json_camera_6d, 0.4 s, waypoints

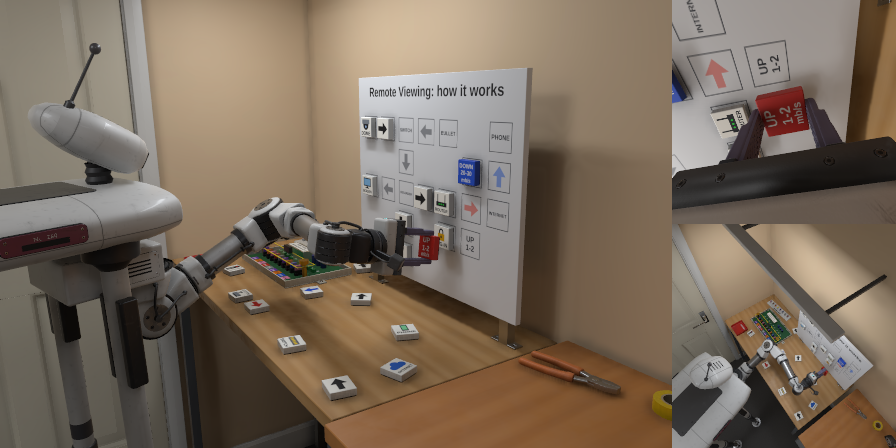R 188 48 1189, 87 3 49, -8 99 8, 49. Base. Camera 523, -3 -97 -23
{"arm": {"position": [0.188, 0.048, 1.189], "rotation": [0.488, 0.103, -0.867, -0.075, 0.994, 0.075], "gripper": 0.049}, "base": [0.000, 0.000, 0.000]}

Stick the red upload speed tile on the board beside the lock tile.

{"arm": {"position": [0.247, 0.049, 1.174], "rotation": [0.478, 0.192, -0.857, 0.030, 0.972, 0.234], "gripper": 0.039}, "base": [0.000, 0.000, 0.000]}
